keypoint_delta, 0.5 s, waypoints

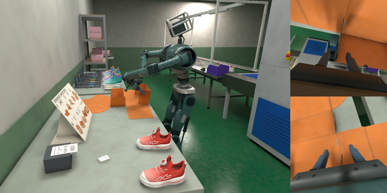R -118 489 1866, -52 85 -9, -17 0 99, 64. L -16 464 1595, 69 71 15, -18 -3 98, 48. Base. Camera 587, 0 30 95, 100 -1 0

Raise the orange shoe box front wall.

R482509497497498501498498501 L440461485433547497432550488
